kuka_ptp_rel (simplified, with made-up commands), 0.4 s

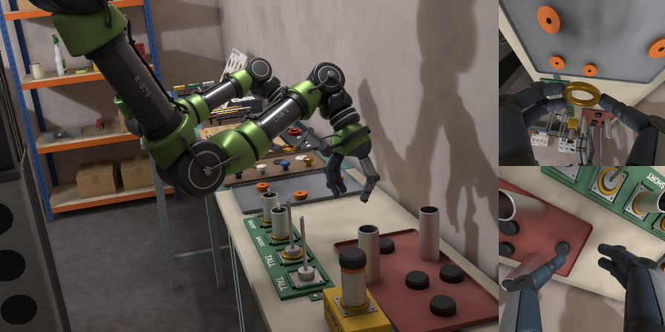R joints -18 19 91 -39 -102 -107, 573 -123 980, -2 3 -100, -40 91 3, 47, tips 0 -33 145, 12 32 146, -12 31 146. L joints 17 16 89 36 -81 166, 580 251 968, -15 -43 -89, 98 -18 -8, 41, tips 0 29 128, 12 -30 130, -12 -27 130. Torso joints 729. Base. Camera 68 -1099 1439, 27 91 -33, 94 -31 -10

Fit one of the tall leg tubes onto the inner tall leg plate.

R: PTP_REL {A1 7.73, A2 10.30, A3 -16.01, A4 -0.08, A5 1.84, A6 6.67}
R: GRIP(47.2)
L: PTP_REL {A1 0.22, A2 -0.05, A3 0.29, A4 -0.02, A5 -0.11, A6 0.21}
L: GRIP(25.6)
L: SET_thumb({thumb_x 0.0, thumb_y 1.3, thumb_z 1.3})
L: SET_middle({middle_x 0.0, middle_y -1.1, middle_z 1.1})
